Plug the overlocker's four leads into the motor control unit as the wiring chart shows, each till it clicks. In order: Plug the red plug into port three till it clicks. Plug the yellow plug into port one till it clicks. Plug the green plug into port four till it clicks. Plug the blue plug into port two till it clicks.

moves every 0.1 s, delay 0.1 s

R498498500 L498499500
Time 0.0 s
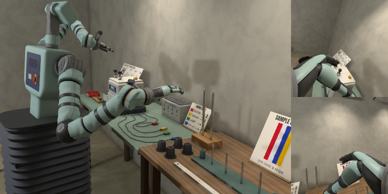C514 R526573544541541581588458477081t513490603i518589604m503590605e427604525 L446544723581543540544500410080t513510603i518411604m503411605e379499735

R499501500e498499497 L499501501
R499507501e494499492 L499508501e501503498
R499514501e492502490 L500516501e502507496
R500520501499500500500e493508491 L500521501e504512497
R500524501e494512495 L500525501499500501500e506515497
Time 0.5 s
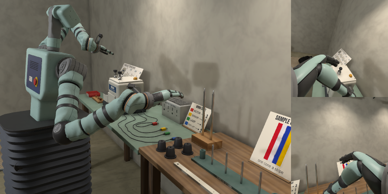C514 R527581544541542581588458478081t513490603i518589604m503590605e424606522 L447553723581543540544500410080t513510603i518411604m503411605e381503734

R499523501e495514498 L499524501e506514498
R498519500e497514500 L498520500e504511496
R498517500500500500500e498515500 L499519500e504509494
R498517500e499515500 L502523502499500501500e506515498
R499516500e499515500 L504527505498500502500e509522504
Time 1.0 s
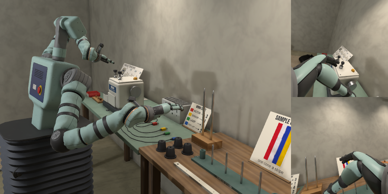C514 R527593544541543581588458478081t513490603i518589604m503590605e422614521 L448567724580545539544499410080t513510603i518411604m503411605e384510733

R499515500e500515501 L505529506498499502500e511525507
R498516501e499516501 L506532506498499503500e513528508
R498517500e499518502 L507535506498500503500e514532510
R498514499501500499500e500517502 L506530505498500502500e511531510
R497507500e500513500 L503519504499500502500e505523507
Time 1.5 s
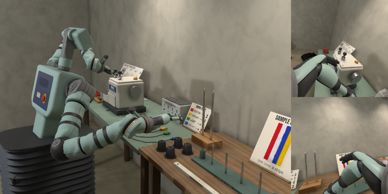C514 R527602544541542581588458477081t513490603i518589604m503590605e421623522 L452584727578551537544498410080t513510603i518411604m503411605e390526737

R497500499 L500507501
hold
hold
hold
hold
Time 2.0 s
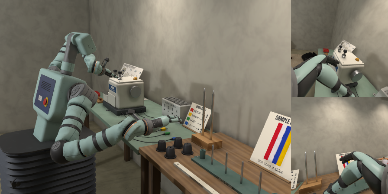C514 R526602543541541581588458477081t513490603i518589604m503590605e421624522 L452585726577551537544499410080t513510603i518411604m503411605e390528737

B500501501
R499498501 B502507504
B506518510
B510530516
B512541522
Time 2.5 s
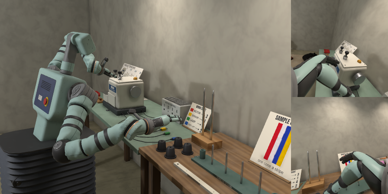C514 R526603555539541583588458480081t513490603i518589604m503590605e422624530 L447585735576551540547499412080t513510603i518411604m503411605e384529746

L497501505 B514550527
B516555531
B517558532
B517559532
B516556531
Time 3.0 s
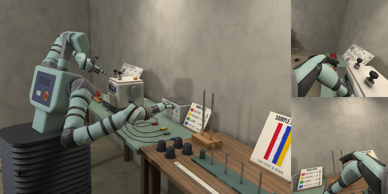C514 R521602603529542586590458490081t513490603i518589604m503590605e421624566 L421586773571551548557499418080t513510603i518411604m503411605e359528775

B514552529
B512544524
B510534519
B507523513
R502502496 B504511506
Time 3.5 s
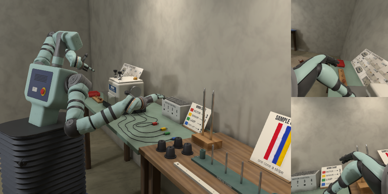C514 R513602638522542588591458498081t513490603i518589604m503590605e417624591 L399586799567551554564498423080t513510603i518411604m503411605e338528794

hold
hold
hold
hold
hold
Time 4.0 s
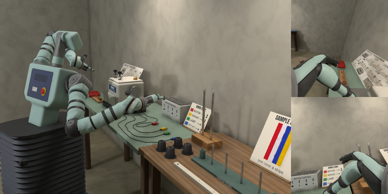C514 R514603637521541588591458498081t513490603i518589604m503590605e417624591 L400586798567551554564499423080t513510603i518411604m503411605e337528794

hold
hold
hold
Rm500497500
Ri498500500m500480498
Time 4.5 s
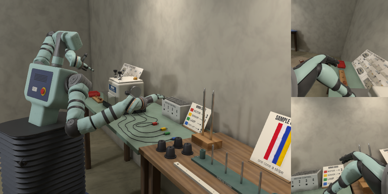C514 R514603637521541588591458498081t513490603i518589604m503587605e417624591 L400586798567551554564499423080t513510603i518411604m503411605e338528794

Ri496500500m500457483
Ri496500500m502454463
Ri497500500m502471463
Rm502490478
hold
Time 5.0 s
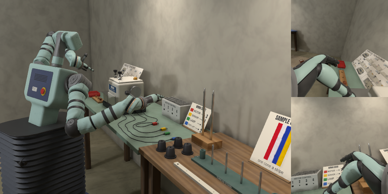C514 R514603637521542588591458498061t513489603i513589604m505538567e417624591 L400586798567551554564499423080t513510603i518411604m503411605e338528794

Rm500499496
hold
R499501508496498498500m500500497
R501509532485491491500e517498501
R501520564469481481500e533495502
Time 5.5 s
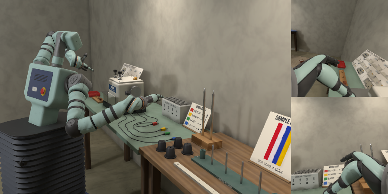C514 R514605643519549585588453508061t513489603i513589604m505537562e420624592 L400586798567551554564499423080t513510603i518411604m503411605e337528794

R496530589456471468500e548491505
R486535598448463456500e557485509
R477534592446457447500e560478513
R472529577451454443500e556474516
R472522557460457448500e546474516
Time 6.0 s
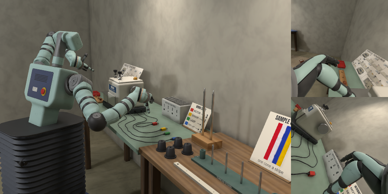C514 R508625690542585533502463593061t513489603i513589604m505537562e449615597 L400586798567551554564499423080t513510603i518411604m503411605e337528794

R477514537471465459500e534477514
R485507520483477475500
R493502507493490489500
hold
R498498500
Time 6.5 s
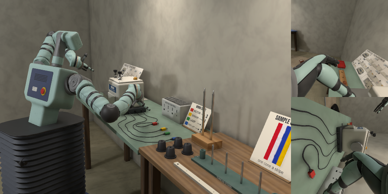C514 R502629700564571529459500591061t513489603i513589604m505537562e459609601 L400586798567551554564499423080t513510603i518411604m503411605e338528794

hold
R499499500t500502501i500498501
R504508502t500507501i500493501
R509519505500499500500t500512501i500489501
R513526507t500512501i500488501
R514528507500499500500i500492499
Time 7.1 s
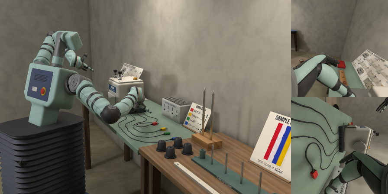C514 R506637703564571529458500591045t513500606i513577606m505537562e460612604 L400586798567551554564499423080t513510603i518411604m503411605e338528794

R512525506t500505499i500492499
R510520505500499500500t500503498i500497499
R507515504t500501499i500499500
R505511503t500507500i500489500m500500499
R502505501t500501500i500498500m500499500
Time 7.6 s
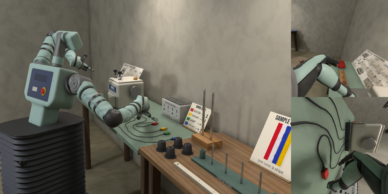C514 R512649705563571530457500590033t513507605i513568605m505537562e461618608 L400586798567551554564499423080t513510603i518411604m503411605e338528794

Rt500503500i500497500
Ri500504500m500500501
Rt500502500
R499498500
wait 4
R498497500
R498496500
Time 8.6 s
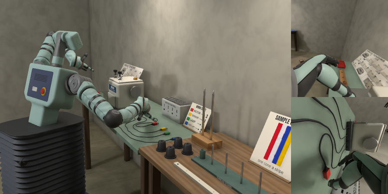C514 R512649705563571530457500590030t513510605i513569605m505537563e461618608 L400586798567551554564499423080t513510603i518411604m503411605e338528794

hold
hold
R502504501t500501500i500499500e501507505
R505510502t500505500i500495500e501510508
R506512503e501510508
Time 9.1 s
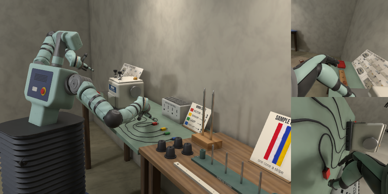C514 R513651706563571530457500590029t513511605i513568605m505537563e461620609 L400586798567551554564499423080t513510603i518411604m503411605e337528794

R505512502t500505500i500495500
R503510501t500504500i500495500
R500506500t500504500i500495500
R499502500t500504500i500495500
Rt500504500i500495500
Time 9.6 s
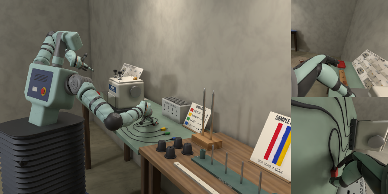C514 R515657707563571530457500590018t513517605i513560605m505537563e461623611 L400586798567551554564499423080t513510603i518411604m503411605e337528794

R499499500t500505500i500495500
Rt500505500i500495500
Rt499505500i500495500
Rt499505500i500495500
Rt499501500
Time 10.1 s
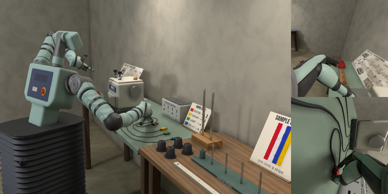C514 R516657707563571530457500590008t513524605i513553606m505537563e461623611 L400586798567551554564499423080t513510603i518411604m503411605e337528794

Rt501505498i501495498m500500499
Rt501510496i501490496m500500497
Rt502515495i502487495
Rm500500497
R499496500m500500497
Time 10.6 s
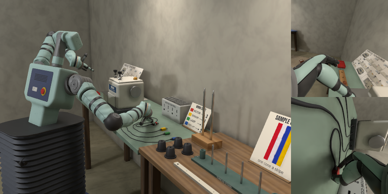C514 R516657707563571530457500590007t513525604i513551605m505537560e461623611 L400586798567551554564499423080t513510603i518411604m503411605e337528794

R500489501
R502480503499501500500m500500497
R505472508
R509468513500501499500
R515476519m500500498
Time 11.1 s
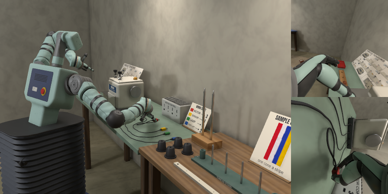C514 R518648709564572529458501591007t513525604i513551605m506537556e467617613 L400586798567551554564499423080t513510603i518411604m503411605e337528794

R520487524501501500500e520501527
R519495523e516507528
R516500519m500500498
R511502514
R507502509
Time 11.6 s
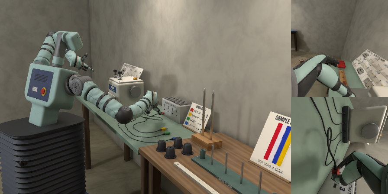C514 R528645721564571529459500591007t513525604i513551605m506537553e475619626 L400586798567551554564499423080t513510603i518411604m503411605e337528794

R503501504
R500499501
hold
hold
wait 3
R504499502
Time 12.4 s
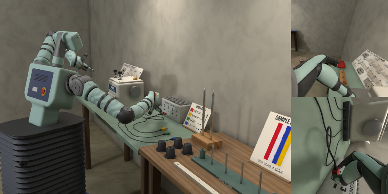C514 R530645722564571529459500591007t513525604i513551605m506537553e475619627 L400586798567551554564499423080t513510603i518411604m503411605e337528794

R510500505
R511501505
R510500504501499500500
R509499504
R508499504500500500500
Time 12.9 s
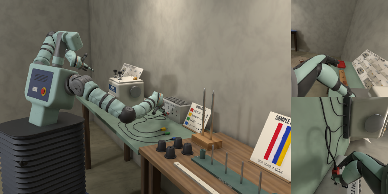C514 R536647725563571530458499591007t513525604i513551605m506537553e477620632 L400586798567551554564499423080t513510603i518411604m503411605e337528794

R506498503
R505498503
R505498503
R504498502
hold
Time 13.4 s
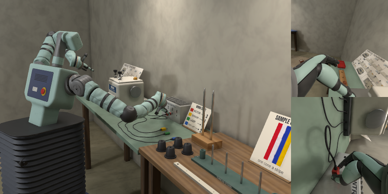C514 R540647727563571530458499591007t513525604i513551605m506537553e479620636 L400586798567551554564499423080t513510603i518411604m503411605e337528794

hold
hold
hold
R500498499499500499500t502522492i504479491
R502498499498500499500t504533484i507469482m500501501
R503498500497500499500t504535482i507467480m500501500
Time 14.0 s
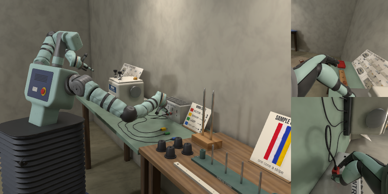C514 R540647727564571529458500591006t513526604i513551605m506537553e479620636 L400586798567551554564499423080t513510603i518411604m503411605e337528794

R504499500
R506499501498501499500i507466479
R507499501
R508499501
R509499500
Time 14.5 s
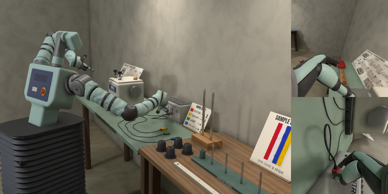C514 R541647727564572527458503591005t514527604i514551605m506538553e480619638 L400586798567551554564499423080t513510603i518411604m503411605e337528794

R510499500
R510500501
hold
hold
hold
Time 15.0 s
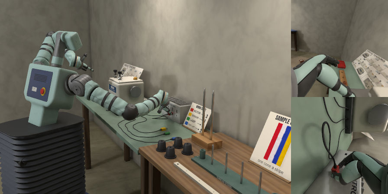C514 R543646728564572527458504591005t516527603i514552605m506538553e481619640 L400586798567551554564499423080t513510603i518411604m503411605e337528794

hold
R502499499t501526488i504472486
R499498499t500509497i501490497
R498498499t500499500i500501500
Rt500499500i500501500
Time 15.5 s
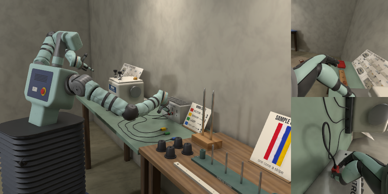C514 R543646728565572527459504591007t516526604i514554606m506538553e481619639 L400586798567551554564499423080t513510603i518411604m503411605e338528794

R498498499t500499500i500501500
Rt500498500i500501500
Rt500494500i500505500m500500501
Rt499488500i500512499m500499504
Rt498487501i500512500m500498506
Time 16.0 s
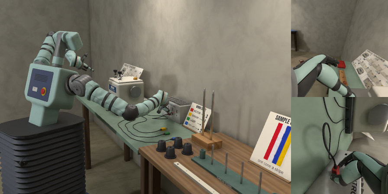C514 R543647728565572526459504591017t516520604i514560606m506538554e481619639 L400586798567551554564499423080t513510603i518411604m503411605e337528794

Rt497491501i499508500m500499506
Rm500500505
hold
R495492496
R489482491
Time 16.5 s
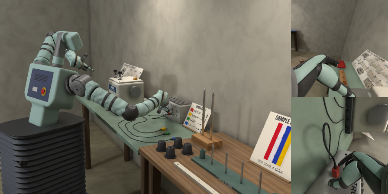C514 R542645727565572526459504591029t513511605i513568606m506537562e481618638 L400586798567551554564499423080t513510603i518411604m503411605e337528794

R484479480500499500500
R481481468500498500500
R481488458501496501500
R484496452501494501500m500500501e478498463
R486501450501493501500
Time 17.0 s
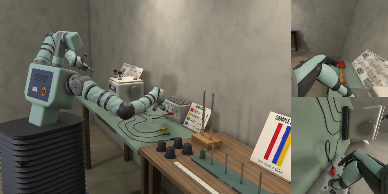C514 R533638709563571531454503589029t513511605i513568606m506537562e473612618 L400586798567551554564499423080t513510603i518411604m503411605e337528794

R487504450501493501500
R488508454501494501500
R489511461501496501500
R491514468500497501500
R493515475500497500500
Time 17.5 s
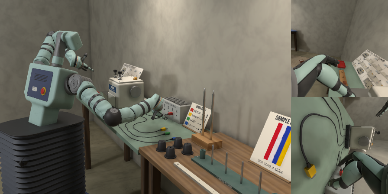C514 R527644686558572538445500584029t513511605i513568606m506537563e459617605 L400586798567551554564499423080t513510603i518411604m503411605e337528794

R495512482
R496509487
R497505492
hold
hold
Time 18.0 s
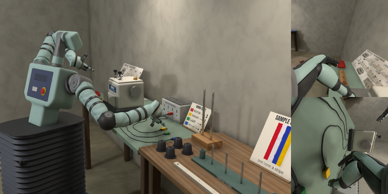C514 R525649680558571539444500583029t513511605i513568606m506537563e455620603 L400586798567551554564499423080t513510603i518411604m503411605e338528794

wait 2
R502504502t500503500i500497500
R504511504500501501500t500505500i500495500
R505513504
R504512503t500505500i500494500
R502510502t500505500i500494500
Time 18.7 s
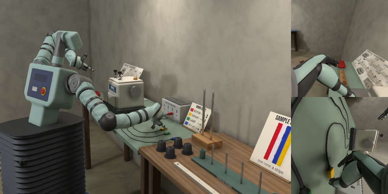C514 R527654681557572539445500583023t513515605i513564606m506537563e456623607 L400586798567551554564499423080t513510603i518411604m503411605e338528794

R500506501t500505500i500494500
R499502500t500505500i500494500
R499500500t500505500i500494500
Rt500506500i500494500
Rt500506500i501494500
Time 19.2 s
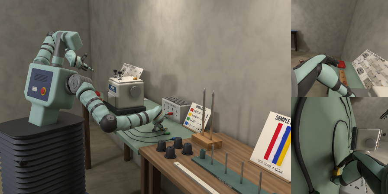C514 R528658682558572539445500583011t513522605i513554606m506537563e456624608 L400586798567551554564499423080t513510603i518411604m503411605e338528794

Rt500506500i501494500
Rt500505498i500495498
Rt501510496i501490496m500500498
Rt501515495i502486494m500500497
hold
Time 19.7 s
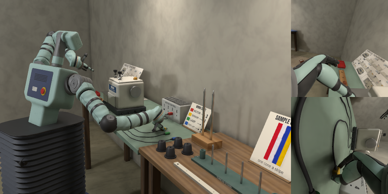C514 R528658682558572539445500583007t513525604i513551605m506537560e456624608 L400586798567551554564499423080t513510603i518411604m503411605e338528794

Rm500500497
R499496500
R498489503m500500497
R497481507
R497472512
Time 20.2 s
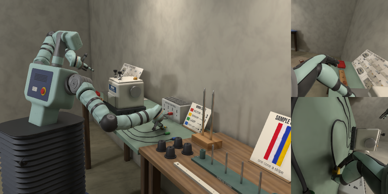C514 R528654683558572538445500583007t513525605i513551605m506537557e457622607 L400586798567551554564499423080t513510603i518411604m503411605e338528794

R496466518500501500500m500500497
R494468530500503500500
R491475541500503499500
R489486547500503499500t502514496m500501498
R489494550500504500500
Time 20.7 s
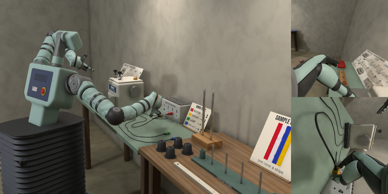C514 R525640701560572535449501586007t512525605i513551605m506537554e467614611 L400586798567551554564499423080t513510603i518411604m503411605e338528794

R489497552501505500500
R489498552501505499500
R489498550500504499500e519511538
R489499548500503500500
R491503544501503500500
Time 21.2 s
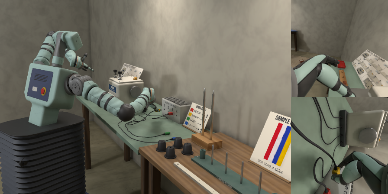C514 R520641732563572529457501590007t513524605i513551605m506538553e478617629 L400586798567551554564499423080t513510603i518411604m503411605e338528794

R493506539
R494507532
R495508526500500500500
R497507518
R498505512
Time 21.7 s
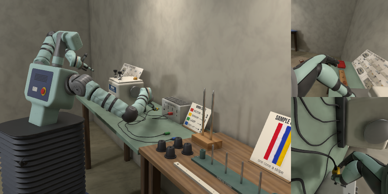C514 R518645746563572529458501591007t513524605i513551605m506538553e480623644 L400586798567551554564499423080t513510603i518411604m503411605e338528794

R499502506
hold
hold
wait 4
R504499503500501500500
R510500505
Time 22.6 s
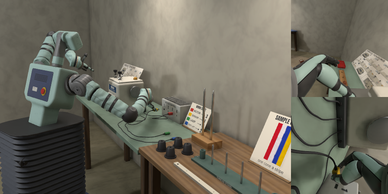C514 R519646748563572528459501591007t513524605i513551605m506538553e480624647 L400586798567551554564499423080t513510603i518411604m503411605e337528794

R511500506500501500500
R510499505500502500500
R509499504
R508498504
R507498504
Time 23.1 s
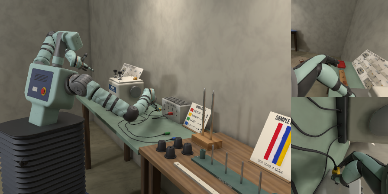C514 R525647751564572527460501592007t513524605i513551605m506538553e481624652 L400586798567551554564499423080t513510603i518411604m503411605e337528794

R506498503500500500500
R505498502
R504498502
hold
hold
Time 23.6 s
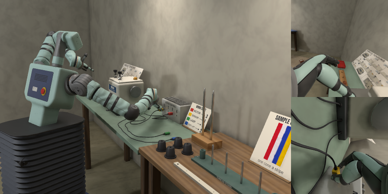C514 R528647752563572527460501592007t514524605i513551605m506538553e482623654 L400586798567551554564499423080t513510603i518411604m503411605e337528794

hold
R501498499499500500500t502524490i504479491m500500501
R502498499497500499500t504535482i507469482
R503498500t504537480i507467480
R505498501498500499500t504535481
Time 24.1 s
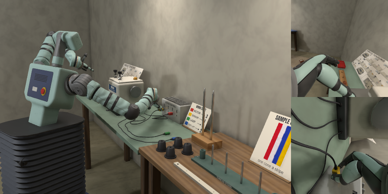C514 R528647752564573525460503592006t514526604i513551605m506538554e482622655 L400586798567551554564499423080t513510603i518411604m503411605e337528794

R506499501498500499500m500500499
R507499500
R508499500499501499500
R509499500
R510499500
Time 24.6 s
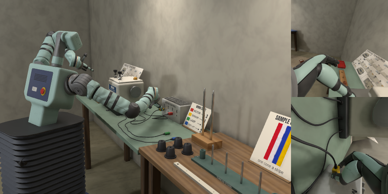C514 R530647753564573524460506591005t516527604i514551605m506538553e483621657 L399586798567551554564499423080t513510603i518411604m503411605e337528794

R510500501
R507499500t501533482i507465479
hold
hold
R502499499t501527488i505472486
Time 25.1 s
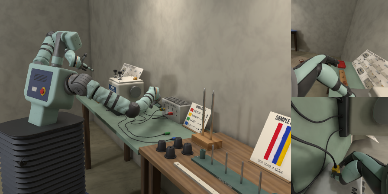C514 R531647753564573524460506591005t517527604i514552605m506538553e483621657 L399586798567551554564499423080t513510603i518411604m503411605e337528794

R499498499t500510497i501490497
R498498499500500500500t500499500i500501500
R498498499
Rt501499500i501501500
Rt501499500i501502500
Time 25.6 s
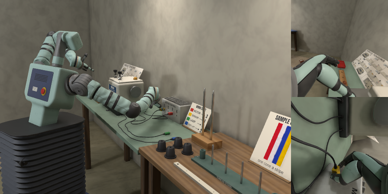C514 R531647753564573524460506591009t516524604i514554606m506538553e483621657 L400586798567551554564499423080t513510603i518411604m503411605e338528794

Rt500495500i500505500m500500501
Rt498488500i499511500m500499505
Rt497486500i499513500m500498506
Rt497490500i499509500m499499506
Rt498496500m499500505
Rt499499500
